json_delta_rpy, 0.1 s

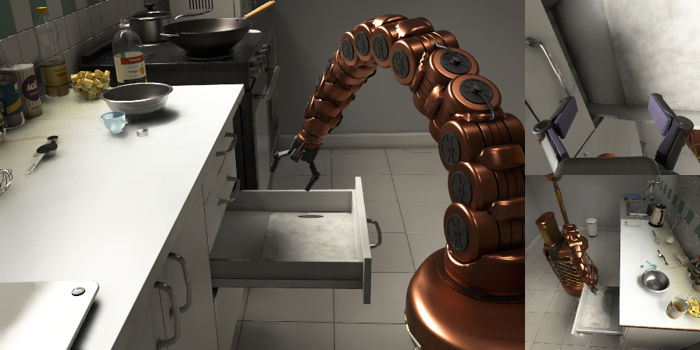R 433 -575 685, 42 -9 -90, -88 21 -43, 96. Camera 327 895 1336, 11 -91 -39, -99 -10 -5

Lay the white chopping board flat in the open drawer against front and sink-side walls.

{"done": true}
